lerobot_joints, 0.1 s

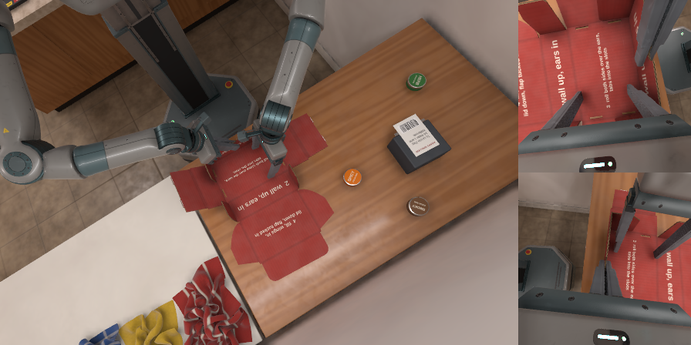R joints 60 28 -92 99 -114 49 -12, 540 27 43, 6 50 -87, 99 -10 1, 3. L joints 67 26 -96 78 85 -58 134, 632 80 18, -3 -29 -96, -99 11 0, 107. Torso joints 835. Base. Camera 950 30 922, -31 2 -95, 53 83 -16
{"right_j1.pos": 59.8, "right_j2.pos": 27.7, "right_j3.pos": -92.5, "right_j4.pos": 99.2, "right_j5.pos": -114.2, "right_j6.pos": 49.1, "right_j7.pos": -11.8, "right_grip.pos": 2, "left_j1.pos": 66.8, "left_j2.pos": 26.0, "left_j3.pos": -95.9, "left_j4.pos": 77.6, "left_j5.pos": 85.0, "left_j6.pos": -57.6, "left_j7.pos": 133.8, "left_grip.pos": 83, "t1.pos": 834.7, "forward.pos": 0.0, "left.pos": 0.0, "turn_left.pos": 0.0}

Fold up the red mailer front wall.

{"right_j1.pos": 59.8, "right_j2.pos": 27.6, "right_j3.pos": -92.4, "right_j4.pos": 99.2, "right_j5.pos": -114.4, "right_j6.pos": 49.4, "right_j7.pos": -11.0, "right_grip.pos": 1, "left_j1.pos": 68.4, "left_j2.pos": 27.2, "left_j3.pos": -95.5, "left_j4.pos": 80.7, "left_j5.pos": 85.2, "left_j6.pos": -59.5, "left_j7.pos": 135.8, "left_grip.pos": 84, "t1.pos": 834.0, "forward.pos": -0.1, "left.pos": 0.1, "turn_left.pos": 0.0}
